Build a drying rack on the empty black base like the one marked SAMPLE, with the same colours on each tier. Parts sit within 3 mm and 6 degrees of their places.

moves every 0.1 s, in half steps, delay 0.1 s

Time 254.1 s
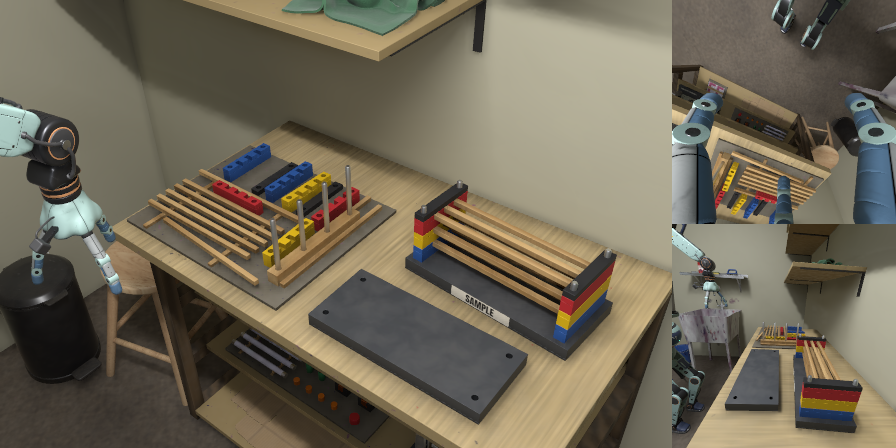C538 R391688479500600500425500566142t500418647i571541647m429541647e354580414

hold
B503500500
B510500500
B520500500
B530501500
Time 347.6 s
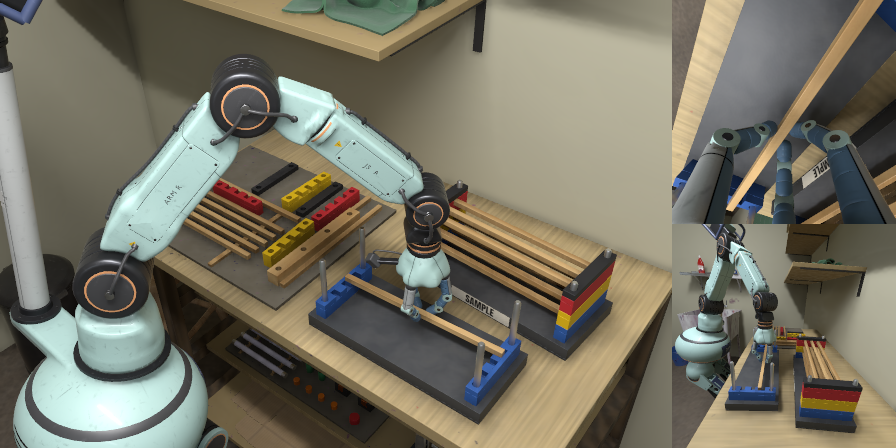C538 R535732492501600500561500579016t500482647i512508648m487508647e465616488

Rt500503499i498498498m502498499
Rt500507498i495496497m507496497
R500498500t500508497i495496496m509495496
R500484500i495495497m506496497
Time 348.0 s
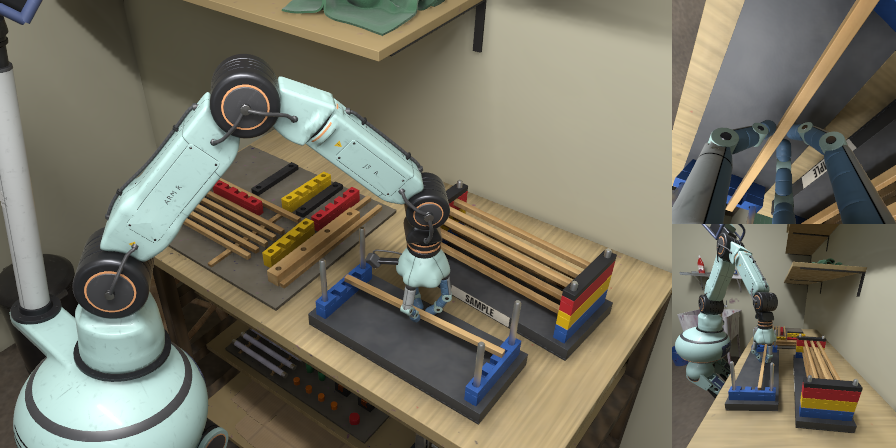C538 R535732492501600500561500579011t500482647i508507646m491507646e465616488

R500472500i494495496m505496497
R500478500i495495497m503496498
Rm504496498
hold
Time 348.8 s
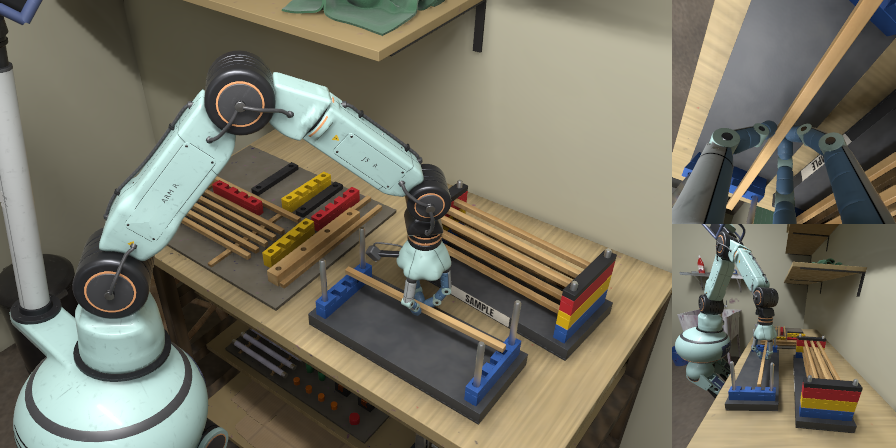C538 R536728493500600497562502579009t500482647i507506646m492506645e465616490

R516500514490502499500
R509500507494502499500
hold
hold
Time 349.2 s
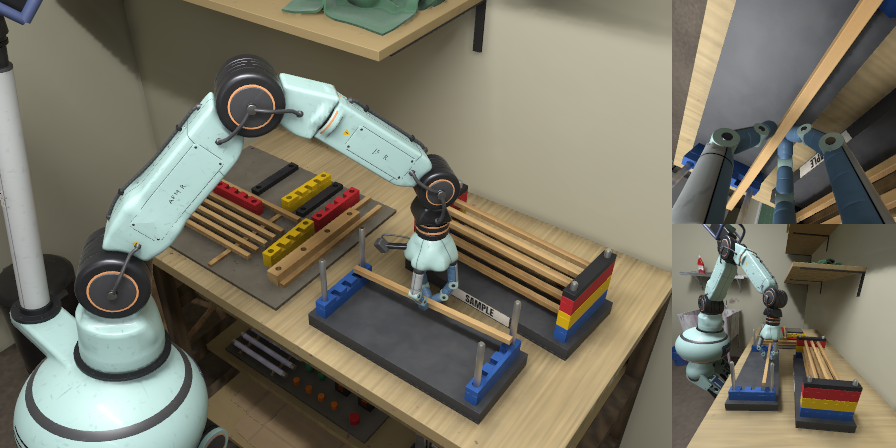C538 R539728495500600491563507578009t500482647i507506646m492506645e467618491

hold
R500508502
R500518500
R495520495
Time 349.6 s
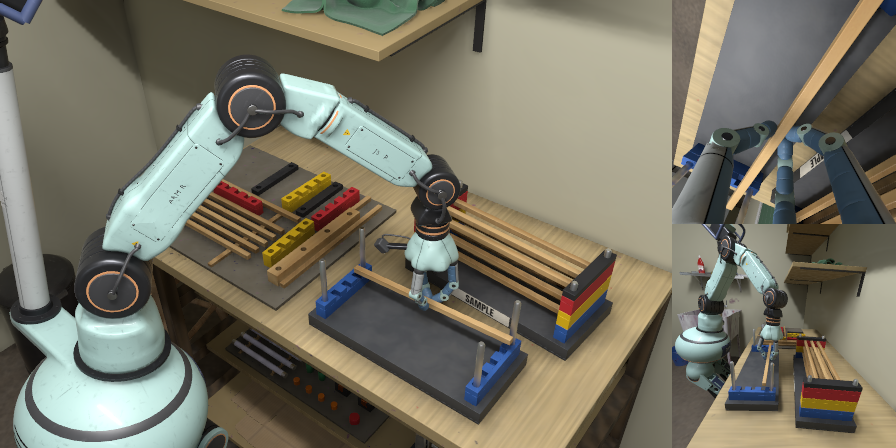C538 R539729495500600491563507578009t500482647i507506646m492506645e467619492

R491514491
R490506499502500502500i497495497
R489506507505500505500
R495506507505500509500
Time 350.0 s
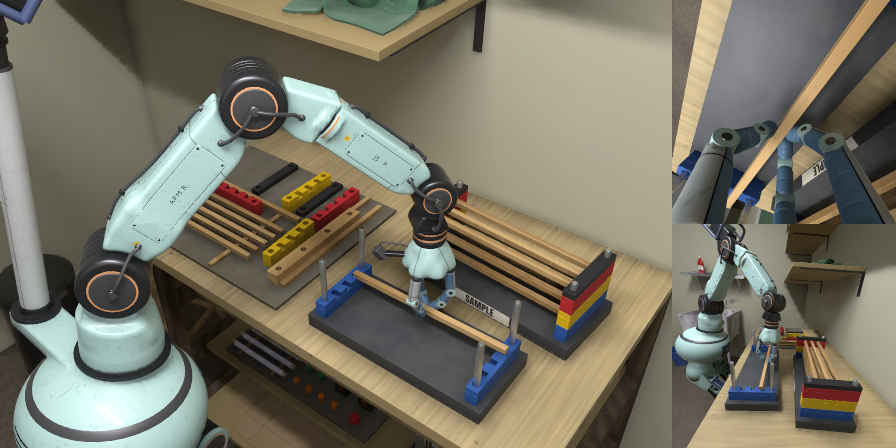C538 R537732495499600492563507578008t500482647i507506646m492506645e468619491

R502506500507500509500
R506504501507500507500
R506504503
R502508502500500498500
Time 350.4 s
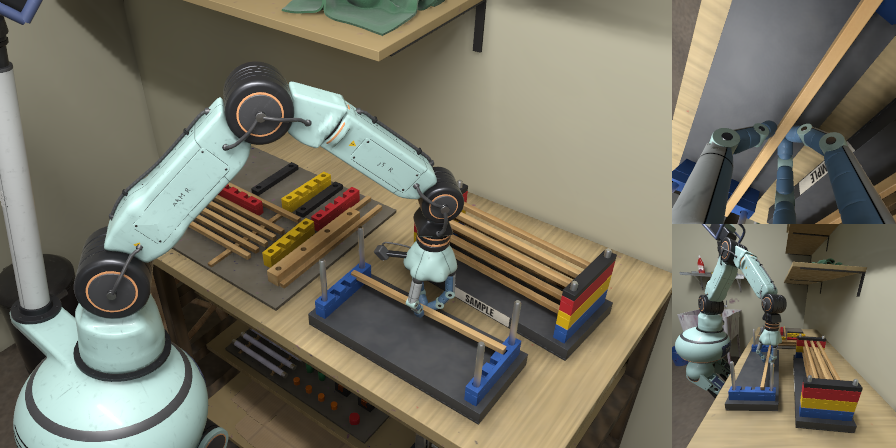C538 R538733495493600496562507578008t500482647i507506645m493506645e470621491

R500512498498500496500i498494498m502496497
hold
hold
hold
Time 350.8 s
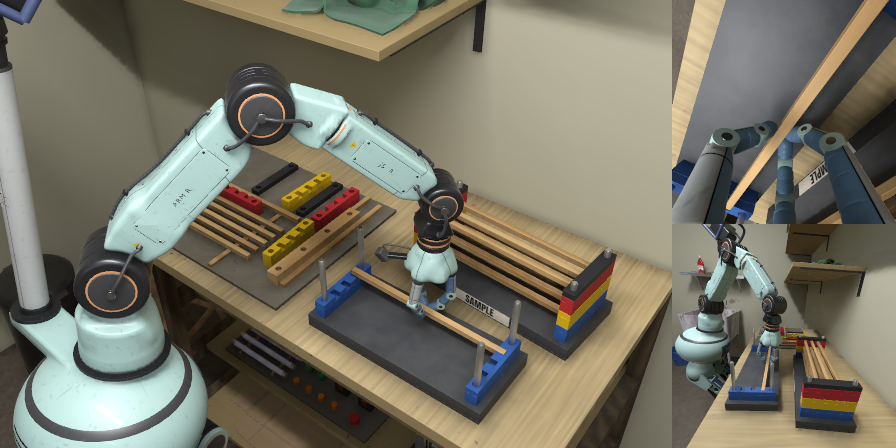C538 R538734495495600495562507578008t500483647i506506645m493506644e470621491

R498498498
R498488498
R500480500
R502476500498500498500
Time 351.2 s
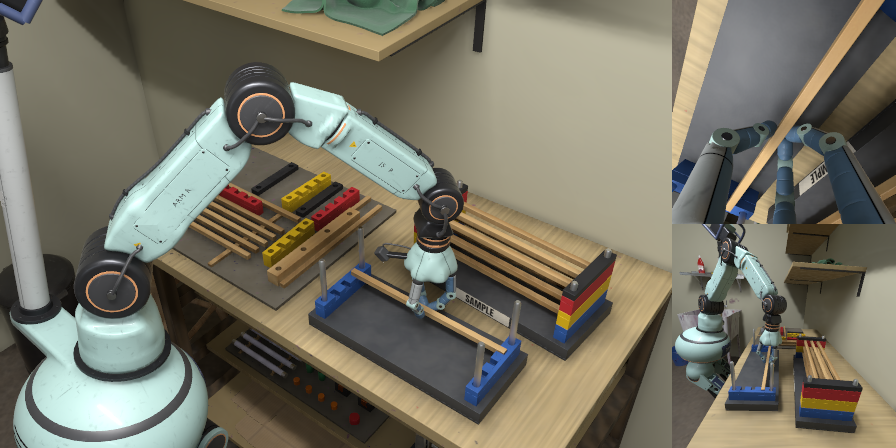C538 R538732495495600495562507578008t500482647i507506645m493506644e469620491

R506480499495500495500m501496499
R510484501493500491500i496496497m503497499
R506492501493500493500
hold
